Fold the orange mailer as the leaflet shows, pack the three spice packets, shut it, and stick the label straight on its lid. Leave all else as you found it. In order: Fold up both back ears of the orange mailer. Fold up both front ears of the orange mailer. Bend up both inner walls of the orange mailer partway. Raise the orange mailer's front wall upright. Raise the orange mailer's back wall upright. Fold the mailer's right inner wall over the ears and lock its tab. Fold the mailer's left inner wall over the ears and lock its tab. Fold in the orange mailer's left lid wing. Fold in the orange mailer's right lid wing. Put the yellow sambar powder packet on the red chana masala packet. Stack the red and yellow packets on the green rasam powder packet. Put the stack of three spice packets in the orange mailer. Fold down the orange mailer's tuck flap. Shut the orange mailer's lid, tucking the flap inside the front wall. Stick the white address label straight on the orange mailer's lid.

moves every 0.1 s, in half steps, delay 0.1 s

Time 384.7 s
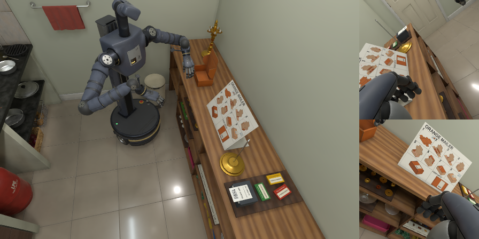C553 R461750462511599500599489497070t515504625i521589626m504590625r487590622l473592608e360733441 L522750536502599490479510597069t515495624i521411626m504410625r487410622l473409608e523741635

B478502423
B479502427
B480502431
B481502436
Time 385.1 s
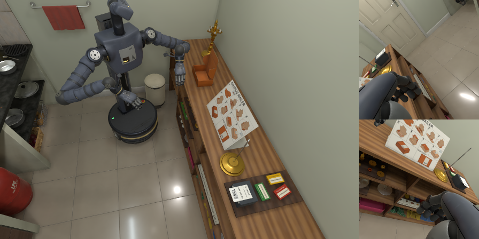C553 R432750459511599498597489478070t515504625i521589626m504590625r487590622l473592608e325733461 L507750519500599490499510599069t515495624i521411626m504410625r487410622l473409608e528741614

R503500501 L501500502 B483501442
B485501449
B487501455
B489501462
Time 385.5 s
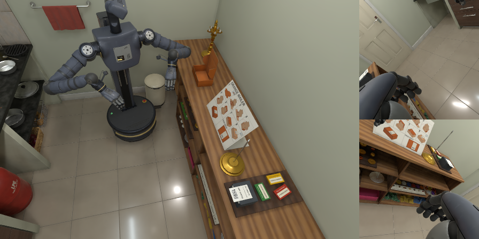C553 R408750461510599496592489462070t515504625i521589626m504590625r487590622l473592608e304733480 L491750507499599490515510598069t515495624i521411626m504410625r487410622l473409608e528741598

B492501470
R502500499 L503500501 B494501478
B496501487
R504500500 L503502501 B499501495
